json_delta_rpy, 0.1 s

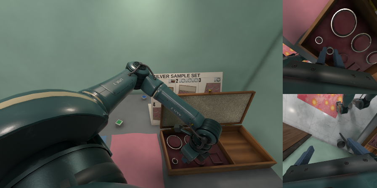R 276 -378 345, 0 0 -100, 0 100 0, 110. L 386 102 53, 0 9 -100, 99 -15 -1, 23. Base. Head 47 37. Camera 88 64 568, 54 59 -60, 74 -68 0

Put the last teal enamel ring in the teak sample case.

{"left": {"position": {"x": 0.0, "y": -0.2, "z": -5.3}, "grip": 0.14}}
